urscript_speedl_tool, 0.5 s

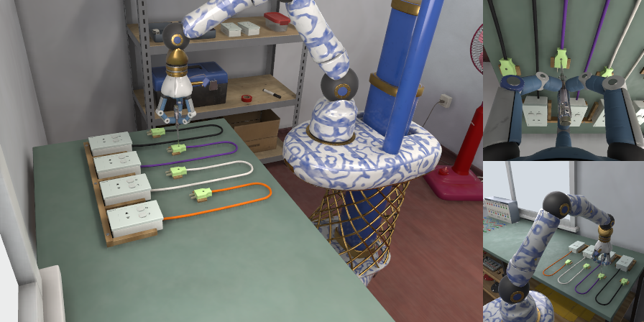R -162 586 1108, -1 100 -6, -1 -6 -100, 8, tips 0 -11 131, 9 6 131, -11 7 131. Base. Camera 686, 3 54 84, 100 -5 0

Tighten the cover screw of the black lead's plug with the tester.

speedl(in_tool([0.000, -0.001, 0.006, 0.00, 0.00, 0.00]), a=5)
rq_move(255)
set_thumb([-0.002, -0.002, 0.002])
set_index([0.000, 0.000, 0.000])
set_middle([0.002, 0.000, -0.002])
set_base([0.000, 0.000, 0.000])
